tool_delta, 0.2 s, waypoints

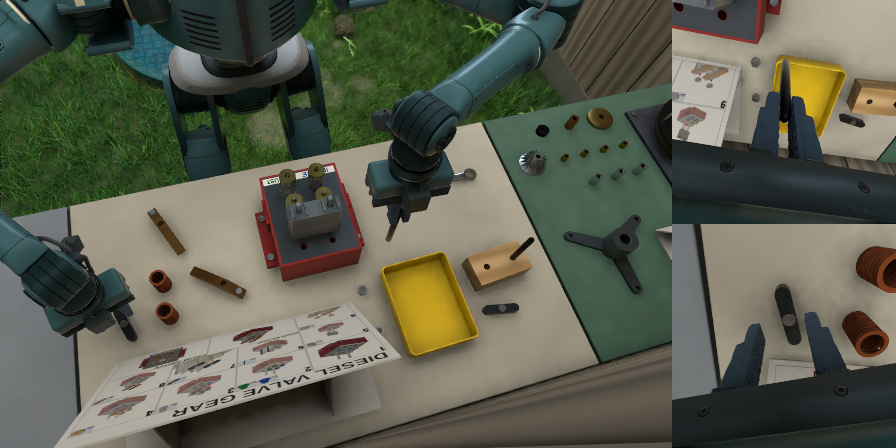R -336 829 209, -1 100 1, 83 0 56, 38. L 134 668 336, 2 100 -8, 97 0 22, 9. Base. Camera 881, 5 90 43, 100 -5 0

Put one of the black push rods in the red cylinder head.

R500500500500499501501 L527417482500500494491 B500500500
